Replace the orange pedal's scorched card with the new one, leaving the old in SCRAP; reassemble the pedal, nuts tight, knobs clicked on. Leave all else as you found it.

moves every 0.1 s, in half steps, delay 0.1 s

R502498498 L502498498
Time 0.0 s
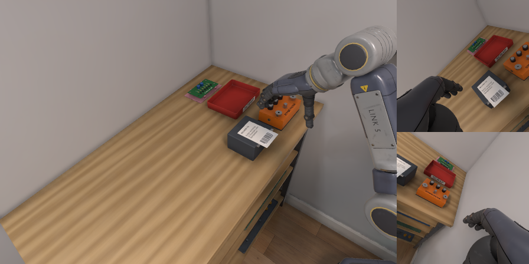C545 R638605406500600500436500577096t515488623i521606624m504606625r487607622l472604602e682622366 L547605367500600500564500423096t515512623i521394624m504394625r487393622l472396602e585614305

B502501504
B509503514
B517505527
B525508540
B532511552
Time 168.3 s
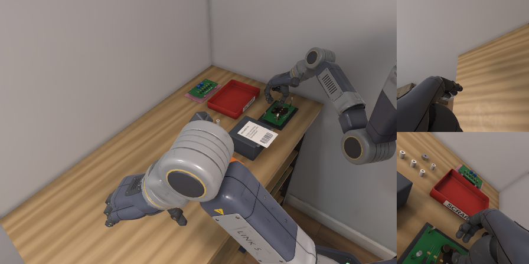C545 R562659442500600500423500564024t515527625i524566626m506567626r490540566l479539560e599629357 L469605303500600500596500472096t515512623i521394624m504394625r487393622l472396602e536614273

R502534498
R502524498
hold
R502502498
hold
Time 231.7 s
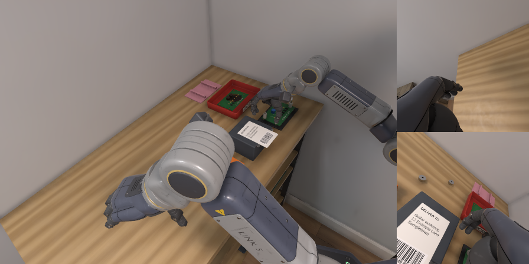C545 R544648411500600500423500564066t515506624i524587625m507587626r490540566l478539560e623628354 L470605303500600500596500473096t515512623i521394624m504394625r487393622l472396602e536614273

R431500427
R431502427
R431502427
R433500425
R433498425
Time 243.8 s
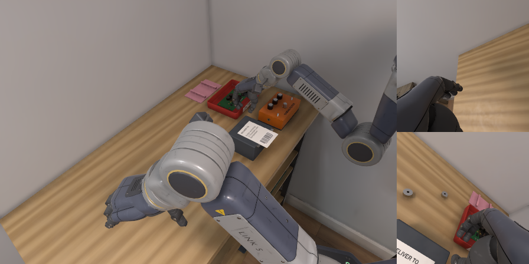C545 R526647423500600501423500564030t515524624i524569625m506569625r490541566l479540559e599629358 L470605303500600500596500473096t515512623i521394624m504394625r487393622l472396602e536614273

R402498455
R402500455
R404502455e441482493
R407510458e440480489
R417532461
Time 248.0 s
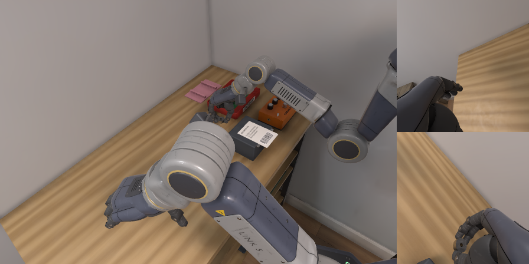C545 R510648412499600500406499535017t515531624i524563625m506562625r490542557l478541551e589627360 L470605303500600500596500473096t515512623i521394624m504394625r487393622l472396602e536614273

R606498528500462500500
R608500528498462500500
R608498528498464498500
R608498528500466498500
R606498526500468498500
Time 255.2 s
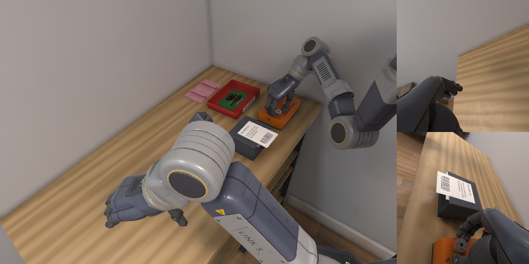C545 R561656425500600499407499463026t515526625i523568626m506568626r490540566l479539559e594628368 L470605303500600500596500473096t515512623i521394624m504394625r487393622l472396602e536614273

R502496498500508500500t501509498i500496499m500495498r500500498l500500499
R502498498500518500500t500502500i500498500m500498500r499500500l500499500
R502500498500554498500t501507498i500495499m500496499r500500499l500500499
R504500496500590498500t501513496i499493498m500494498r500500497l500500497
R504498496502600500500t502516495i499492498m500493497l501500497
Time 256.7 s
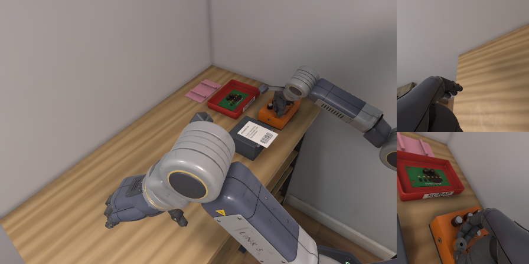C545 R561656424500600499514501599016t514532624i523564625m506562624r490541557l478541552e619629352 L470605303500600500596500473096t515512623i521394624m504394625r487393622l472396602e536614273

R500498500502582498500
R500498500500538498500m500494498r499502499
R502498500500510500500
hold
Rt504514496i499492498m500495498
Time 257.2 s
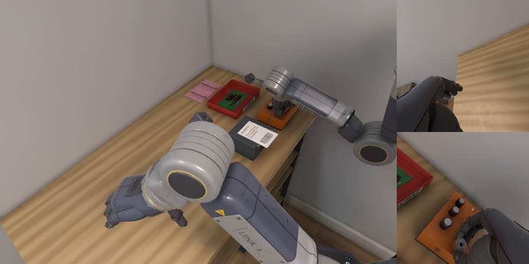C545 R561656424500600500558500582016t514532624i524564625m506562624r490543556l478542551e606630359 L470605303500600500596500473096t515512623i521394624m504394625r487393622l472396602e536614273

R500498500500496498500t502507498i499496499m500498499
R500496500500490500500t499500500i499500500m500501500
R502496500500462500500t500498500i500502500m500502500
R502498500500422500500t500497500i500503500m500503500
R504498498500398500500
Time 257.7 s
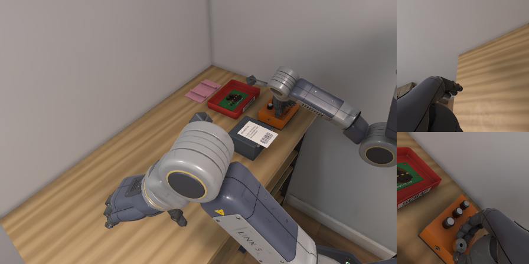C545 R560655425500600500539500592021t514529624i523566626m506564625r490543556l478542551e609630357 L469605303500600500596500473096t515512623i521394624m504394625r487393622l472396602e536614273

R504498498500394502500i500501500
R504498498500398502500t500499500r500499501l500500501
R502500500500406502500t500499500m500501500r500498504l501498503
R502500502500410502500r500499503l501497503
R502500502500412500500l501498503
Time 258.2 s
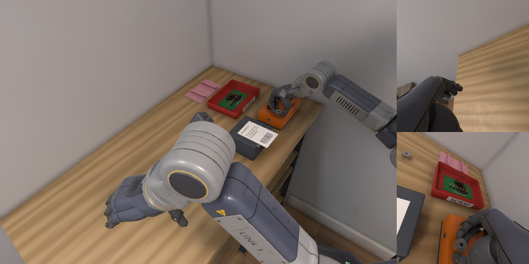C545 R561655424500600499448501585024t514528624i523567626m506567625r490541558l478540553e624627347 L470605303500600500596500473096t515512623i521394624m504394625r487393622l472396602e536614273

R502498500500412500500t501499500r500500502
R502498498500408502500l500500502
R502498500500402502500r500500502
R502500500500398500500r500500502l500500502
R500500500500394500500r500500502
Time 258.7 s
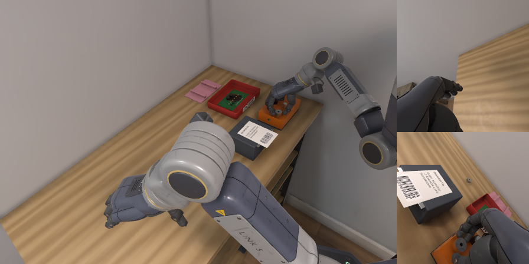C545 R561655425500600500401500515026t515527624i523567626m506567625r490541561l478539556e609630354 L470605303500600500596500473096t515512623i521394624m504394625r487393622l472396602e536614273

R500498500500406502500r500500502l501500502
R502496500500448500500r500500502
Rr500500502l501500502
R504498496m500501501l500500501
R504498496500500500500r500499501
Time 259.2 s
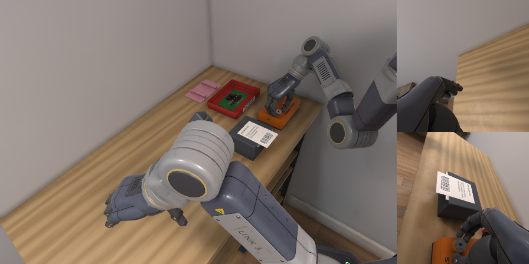C545 R561655425500600500407500463026t515527624i523567626m506567625r490541565l479539559e594628368 L470605303500600500596500473096t515512623i521394624m504394625r487393622l472396602e536614273

Rr500499501
hold
Rt500504501i500495500m500495500
hold
R502500498500504500500t500502500i500498500m500498500
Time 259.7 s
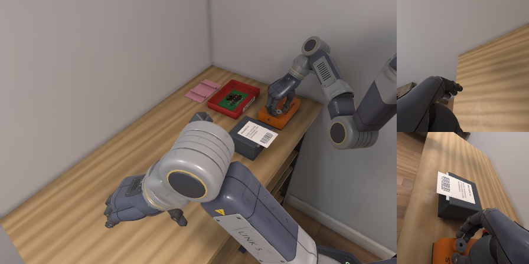C545 R561655425500600500407500463022t515528625i523565626m506565626r490540566l478539559e594628368 L470605303500600500596500473096t515512623i521394624m504394625r487393622l472396602e536614273

R502500498500510500500t500503499i500498499m500499499
R502500498500528500500t500502499i500497499m500498499
R502500498500566500500t500503499m500497499
R502498498500594498500t501509498i499495499m500495499r500500498l500501499
R504498498500600500500t503516496i499492498m500493498r500500497l501500497
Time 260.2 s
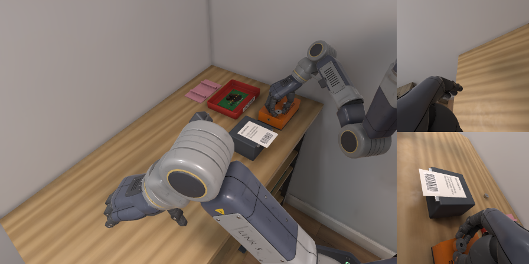C545 R561655425501600499400501498019t514530624i524564625m506563625r490540566l478539559e599629362 L470605303500600500596500473096t515512623i521394624m504394625r487393622l472396602e536614273

R502498498502598500500t503517495i499491497m500492497r500500497l501501497
R502498498502592500500t503515496r500500497
R500498496502588502500t503511497i498493498m500494498r500500497l501501498
R500498496502586500500t503508498i498494499m500496498l500500498
R500498498500586500500t503506498i499495499r500500497l500500498
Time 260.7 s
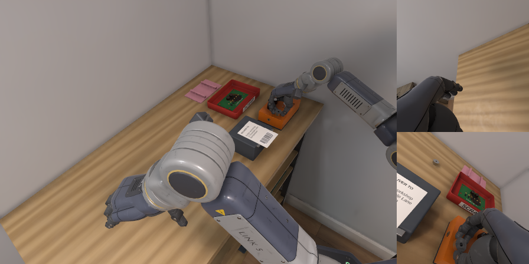C545 R561655424500600499435501576017t514532624i524564625m506563625r490540561l479540555e623627348 L470605303500600500596500473096t515512623i521394624m504394625r487393622l472396602e536614273

R500498498500590500500t503505499i499495499m500497499l500500498
R500500498502598500500t502504499i499496499r500501498l500501498
R500500498502606500500t502505499
R500498498500610498500r500502500
R500498500500606498500m500498499l500500501
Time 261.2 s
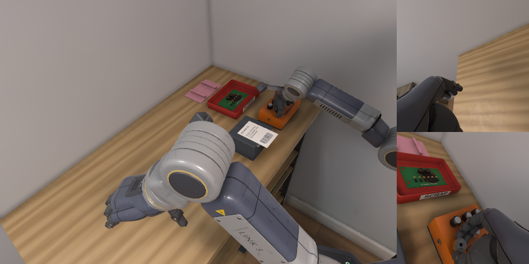C545 R561655424499600500520500598018t515531624i524564626m507563625r490541558l478541552e618629352 L470605303500600500596500473096t515512623i521394624m504394625r487393622l472396602e536614273

R500498500500570498500
R500498500500526498500r500500501
hold
R502498498
Rt502505499i500497499
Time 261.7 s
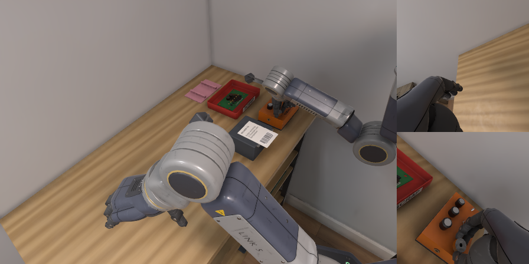C545 R560655424500600500558500582018t515530624i523564626m507563625r490542559l478541553e606630359 L470605303500600500596500473096t515512623i521394624m504394625r487393622l472396602e536614273

R502498500500496500500t501502500i500499500m500499500
R502498500500484500500t500499500i500501500m500501500
R502500498500450500500t500498500i500502500m500502500
R502500498498412500500t500497500i500503500m500504500
R504498498498396502500t500497500i500503500
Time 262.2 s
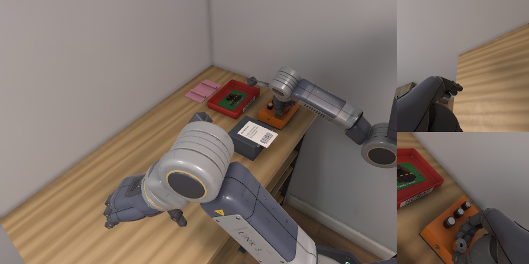C545 R560656424501600499534500594022t515528625i524566626m507565625r490542559l478541553e610630357 L469605303500600500596500473096t515512623i521394624m504394625r487393622l472396602e536614273

R504498498500394502500m500502500
R502500500502400502500r500500502l500500502
R502500500500408502500r500498503e524492483
R502498500500412502500r500498504
R502498502500414502500i500499500r500498503l500500502
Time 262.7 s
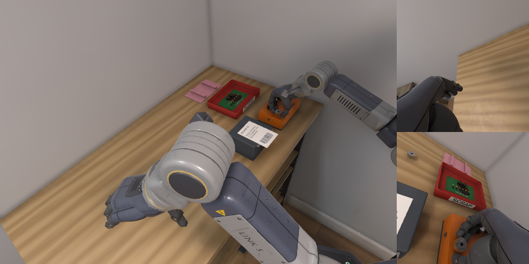C545 R561655424501600499444501583027t515526625i524568626m507568625r490541562l478541555e625627348 L470605303500600500596500473096t515512623i521394624m504394625r487393622l472396602e536614273

R502500502500414500500r500500502
R502500500500410500500r500500502
R502498500500404502500l501498503
R500498500500396502500
R500498498500392502500r500500501
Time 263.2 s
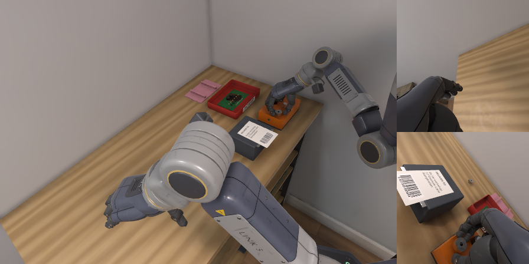C545 R561655425500600500401500512027t515526625i524567626m507568625r490540565l479539558e608629354 L470605303500600500596500473096t515512623i521394624m504394625r487393622l472396602e536614273

R502496500500414500500
R502496500500458500500
R504498498
R504498496500498498500
hold
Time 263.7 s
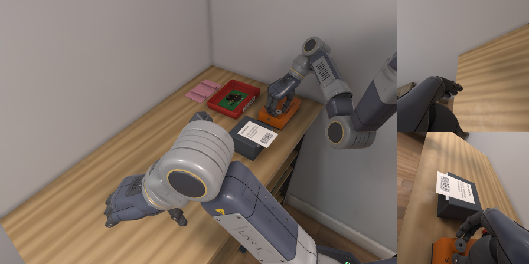C545 R561655425499600499407499463027t515526625i524567626m507568625r490540566l479539560e592627368 L470605303500600500596500473096t515512623i521394624m504394625r487393622l472396602e536614273

hold
R500500500
Rt500505500i500495500m500495500
R502500498500502500500t501505499i500497499m500498499
R502500498500504500500t501510497i499494498m500495498r500501498l500501498
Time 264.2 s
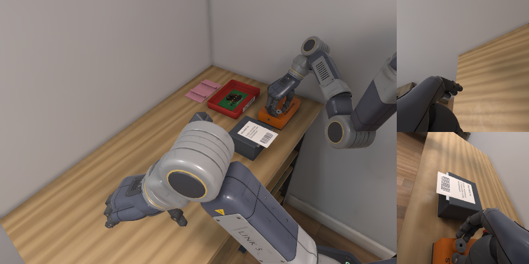C545 R561655425500600499407500463024t515527625i524566626m507566626r490540566l479539560e592627368 L470605303500600500596500473096t515512623i521394624m504394625r487393622l472396602e536614273

R504498498502508500500t501514496i499492498m499494498r500500497l501500497
R502498498502518500500i499492498l501500497
R502498498500554500500m500495498r500500497l501500497
R502500498500590500500t502514496i498492498m500494498r500500497
R504500498500600500500t503515496i498491498r500500497l500500498
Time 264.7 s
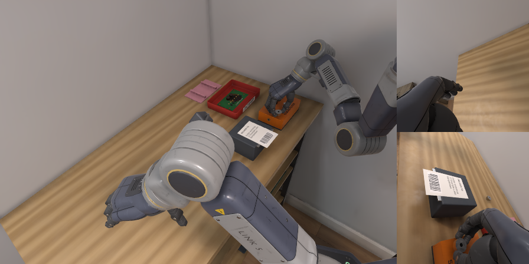C545 R561655425501600499400501493017t514531624i524563625m506563624r491540562l479539556e596629363 L470605303500600500596500473096t515512623i521394624m504394625r487393622l472396602e536614273

R504498498500598500500t503516495i498491497r500500497l500500498
R502500498502594500500t503514496l500500498
R500500498502588500500t503512497i499492498m500495498r499501498l500501498e571486470
R502500498500586500500t503511497i499492498r499501498
R502500498500588500500t503511497m500496498l500501499
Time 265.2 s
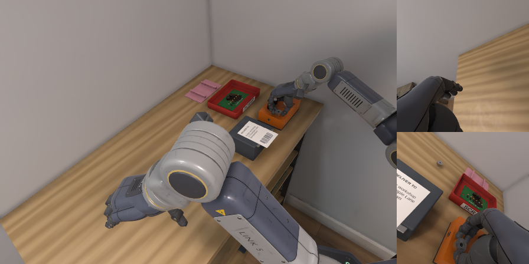C545 R561655424501600499431501573017t514532624i524564626m506563625r490540558l479540552e623627348 L470604303500600500596500473096t515512623i521394624m504394625r487393622l472396602e536614273

R500500498500588500500t502509497i498493498r500501499l500501499
R500500498500594500500t502508498m500497499
R500500500502604500500t502507498r500501499l500501499
R500500500502610500500t502509498i499492498r500501499
R502500500500612498500t503511497m500496499r500502499
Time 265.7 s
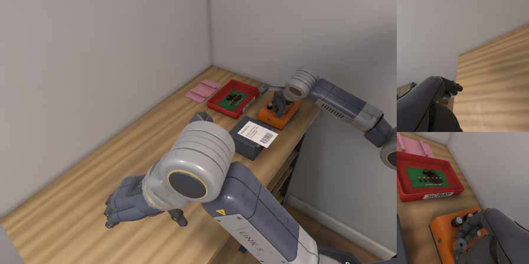C545 R560655424500600500514500599017t514531624i524564626m506563625r490541556l478542551e619628352 L470605303500600500596500473096t515512623i521394624m504394625r487393622l472396602e536614273

R502498500498584498500
R502498500498538498500m500497499
Rt503510497i499494498
Rt503509498m500498499
Rt503507498i499495498m500499499
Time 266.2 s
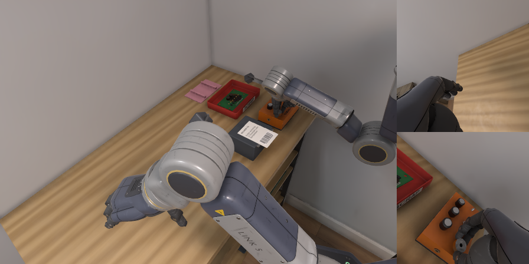C545 R560655424500600500558500581017t514531624i524563626m506563625r490543556l478542551e605629359 L470605303500600500596500473096t515512623i521394624m504394625r487393622l472396602e536614273

Rt502505499i499496499r500500501l500500501
Rt502506499m500499500
Rt502508498i499495499m500498500
Rt502509497i499494498m500498499
R504498500t502509498i499493498m500497499r499500499
Rt502508498i499494498
Rt502510498l501500499
Rt502507498i499496499m500498499
